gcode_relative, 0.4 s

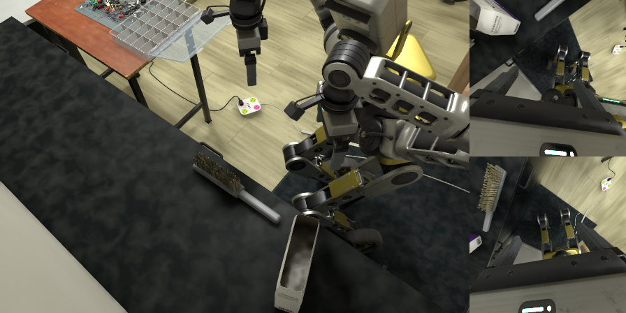R 340 19 236, 0 0 -100, 0 -100 0, 110. L 205 274 241, 0 0 -100, 0 -100 0, 110. Camera 385 692 878, 2 -54 -84, -99 9 -8

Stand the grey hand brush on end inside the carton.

T1 G91 G1 X-0.1 Y0.1 Z-26.6
T2 G91 G1 X0.1 Y0.1 Z-26.6
